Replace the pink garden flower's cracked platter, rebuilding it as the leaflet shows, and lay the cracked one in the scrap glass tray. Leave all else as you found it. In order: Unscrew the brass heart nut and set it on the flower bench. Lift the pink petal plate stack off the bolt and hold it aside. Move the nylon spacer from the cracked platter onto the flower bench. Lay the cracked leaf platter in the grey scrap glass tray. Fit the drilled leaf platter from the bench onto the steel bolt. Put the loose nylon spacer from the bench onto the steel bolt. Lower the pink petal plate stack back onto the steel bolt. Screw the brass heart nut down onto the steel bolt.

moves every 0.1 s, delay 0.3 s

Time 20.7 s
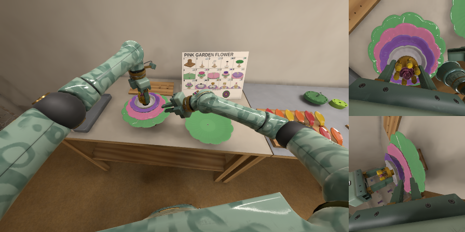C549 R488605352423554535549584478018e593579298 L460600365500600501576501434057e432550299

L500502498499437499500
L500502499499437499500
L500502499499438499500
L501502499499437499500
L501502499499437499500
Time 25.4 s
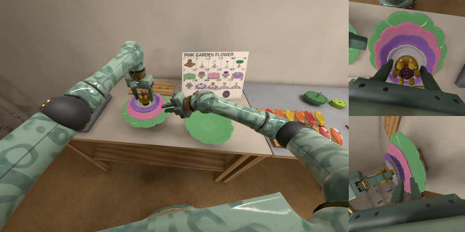C549 R488605352423554535549584478018e593579298 L460601365501600499409501541070e434554298

hold
hold
L500499500500500500478
hold
L500499499
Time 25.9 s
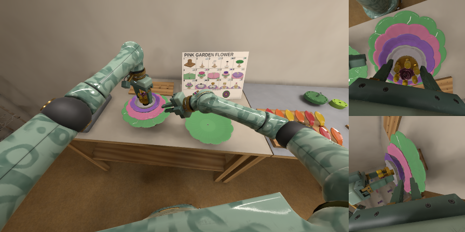C549 R488605352423554535549584478018e593579298 L460601365500600499417501556070e434554298

hold
L500499499500490500500
L500499499500467500500
L500499499499448500500
L500499499499439500500
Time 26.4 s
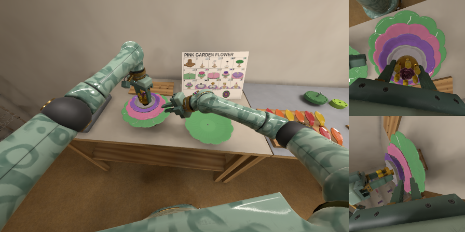C549 R488605352423554535549584478018e593579298 L460601365500600500417501556057e434554298

L500499499499438500500
L500499499499437500500
L500499499499438500500
L500499499499438500500
L500499499499438499500e497495501
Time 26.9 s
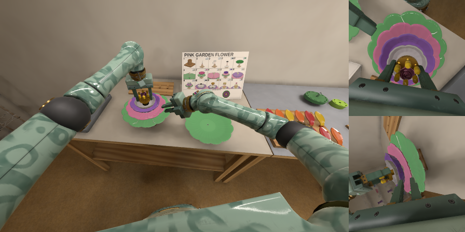C549 R488605352423554535549584478018e593579298 L460601365500600500407500464057e433554298

L500499499499437499500
L500499499499437500500
L500499499499437500500
L500499499499438500500
L500499499499438499500
